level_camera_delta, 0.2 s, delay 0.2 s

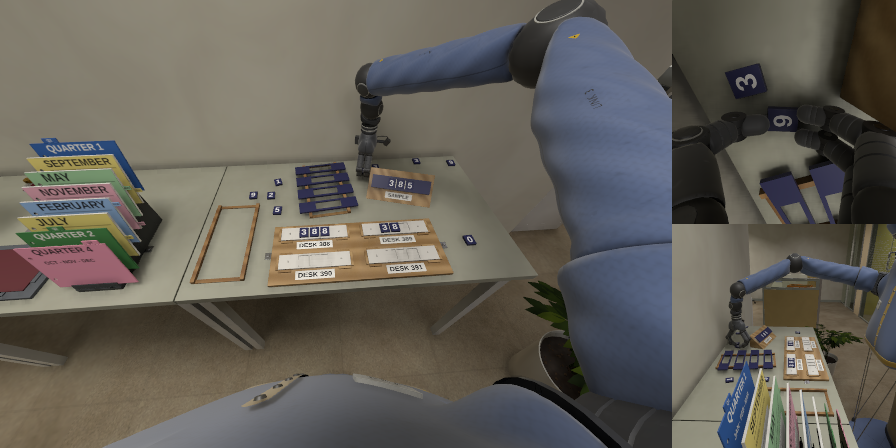R 121 594 801, 0 100 0, -24 0 -97, 29, tips 0 -28 159, 15 23 161, -15 24 160. Base. Head 1 50. Camera 606, 0 77 64, 100 0 0

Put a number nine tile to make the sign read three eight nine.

R501437494500499500485t500506498i500495498m500495498 B500500500
